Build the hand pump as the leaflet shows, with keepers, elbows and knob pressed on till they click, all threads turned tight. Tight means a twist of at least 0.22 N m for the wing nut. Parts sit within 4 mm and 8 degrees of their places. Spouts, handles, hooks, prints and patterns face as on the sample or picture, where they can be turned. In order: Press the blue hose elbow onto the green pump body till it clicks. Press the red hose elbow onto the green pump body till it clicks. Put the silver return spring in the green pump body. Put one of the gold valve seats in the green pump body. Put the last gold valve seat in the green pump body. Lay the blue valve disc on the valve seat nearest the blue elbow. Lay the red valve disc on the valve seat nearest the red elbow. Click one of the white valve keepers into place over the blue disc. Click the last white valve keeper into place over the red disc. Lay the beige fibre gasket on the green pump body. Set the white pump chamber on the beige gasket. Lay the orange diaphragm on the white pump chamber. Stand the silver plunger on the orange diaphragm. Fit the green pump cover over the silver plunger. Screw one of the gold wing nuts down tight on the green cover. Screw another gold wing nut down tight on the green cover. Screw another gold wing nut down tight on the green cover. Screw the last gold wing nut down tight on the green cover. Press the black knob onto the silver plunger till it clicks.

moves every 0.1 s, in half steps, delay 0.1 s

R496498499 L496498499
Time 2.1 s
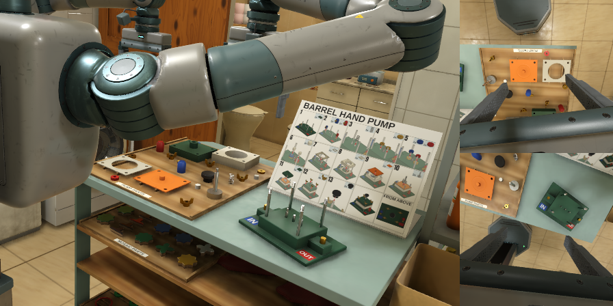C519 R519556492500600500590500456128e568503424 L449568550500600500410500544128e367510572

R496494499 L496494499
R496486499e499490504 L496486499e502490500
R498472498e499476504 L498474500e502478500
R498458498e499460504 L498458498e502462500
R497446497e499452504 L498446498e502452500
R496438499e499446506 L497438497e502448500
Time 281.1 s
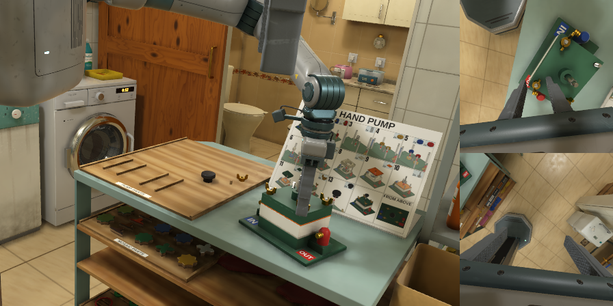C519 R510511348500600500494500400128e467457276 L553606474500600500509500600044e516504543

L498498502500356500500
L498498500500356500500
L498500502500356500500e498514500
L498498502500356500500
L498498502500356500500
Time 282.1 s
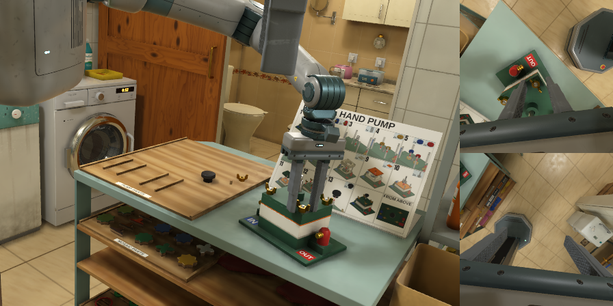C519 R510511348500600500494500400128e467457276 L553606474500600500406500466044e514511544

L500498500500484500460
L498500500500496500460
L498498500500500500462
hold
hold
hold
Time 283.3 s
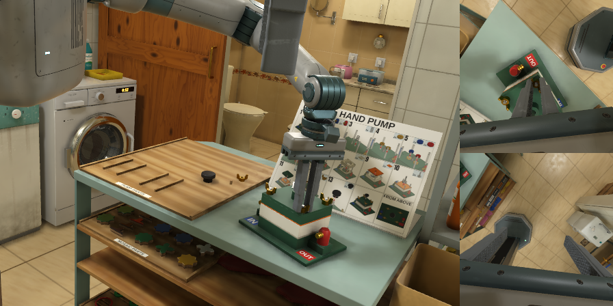C519 R510511348500600500494500400128e467457276 L553606474500600500403500477016e514510544

hold
hold
hold
hold
L498498500500494500524
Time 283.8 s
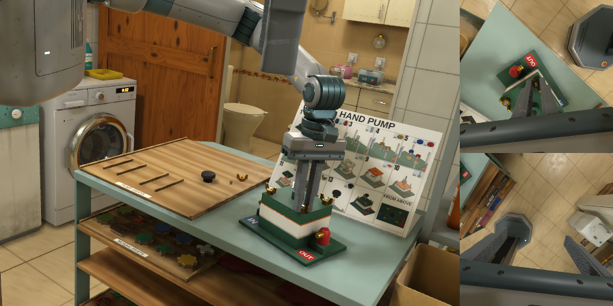C519 R510511348500600500494500400128e467457276 L553606474500600500403500476016e514511544

L498496500
L498482500
L498462502
L496430509498496500500
L492406519500490500492e490448526
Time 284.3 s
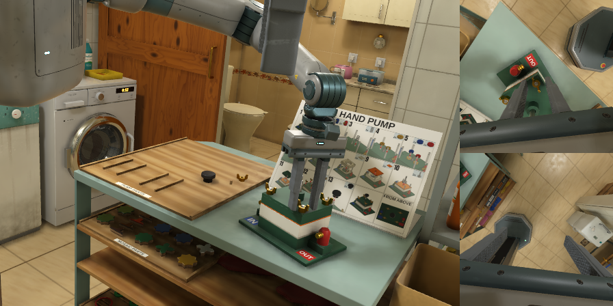C519 R510511348500600500494500400128e467457276 L554603474500600500404500473040e514510545

L484400542500478500500e476444544
L475412566500464500500e460450559
L467448593500450500500
L460482612500440500500
L458512622500436502500
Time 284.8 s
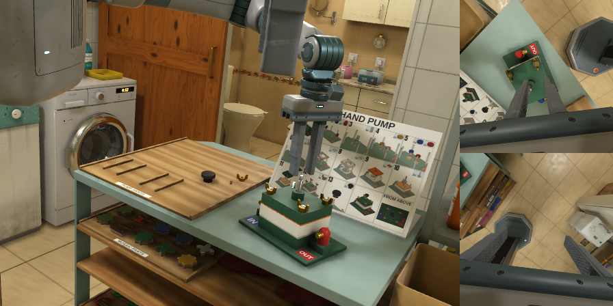C519 R510511348500600500494500400128e467457276 L550586483501600500410501456032e508500555

L458524624500434502500
L458530624500434502500
L458530622500434500500
L458532624502434500500e410500562
L458532622502434500500e412496556
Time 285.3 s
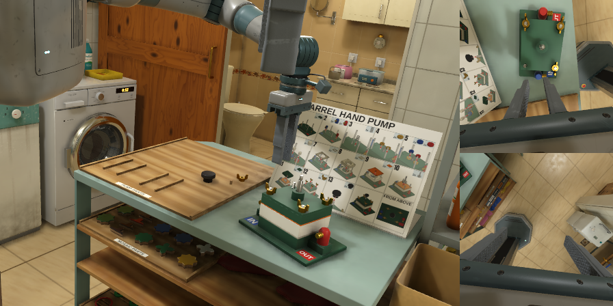C519 R510511348500600500494500400128e467457276 L542590509500600500441499419032e488502572

L458532624502432500500
L458530622500432500500
L458532622500434500500
L458530622500434498500
L456532621502434500500
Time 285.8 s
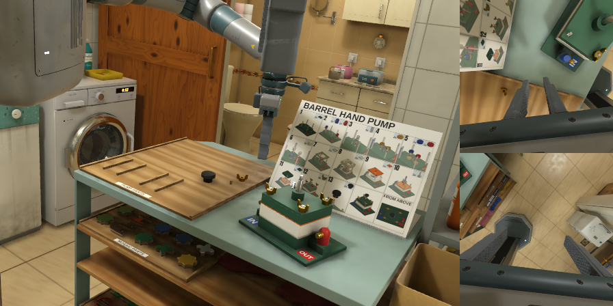C519 R510511348500600500494500400128e467457276 L534597535500600500487499401032e469501583

L459532620502434500500
L460542612500438500500
L464554603500444498500
L472570580502458498500
L480582553502470500500
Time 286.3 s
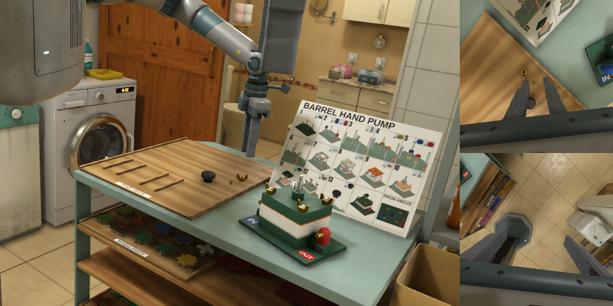C519 R510511348500600500494500400128e467457276 L526606560500600499533499406032e454501589

L489576528502484500500
L495560513e526512492
L499532504e518508494
L498512500e511502496
hold
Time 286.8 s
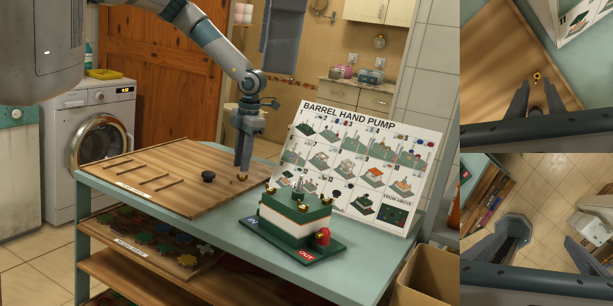C519 R510511348500600500494500400128e467457276 L524621568500600500546500411032e457504588

hold
hold
hold
hold
hold
L499496496
